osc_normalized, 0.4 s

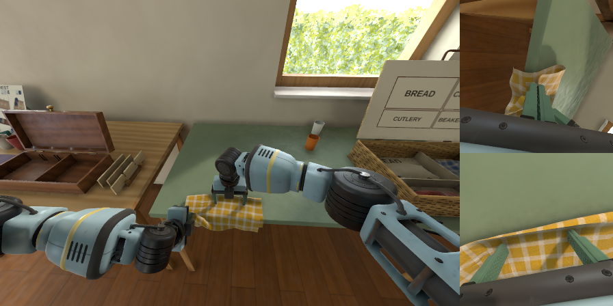R 542 23 14, 0 0 -100, 0 -100 0, 100. L 462 162 29, 72 -4 -70, 70 -1 72, 2. Base. Head 3 39. Camera 192 4 540, 78 4 -63, 5 -100 0

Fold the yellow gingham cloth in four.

[0.000, 0.000, 0.000, 0.000, 0.000, 0.000, -0.82, -0.002, 0.000, 0.001, 0.000, 0.000, 0.000, 0.74, 0.000, 0.000, 0.000, 0.000, 0.000]
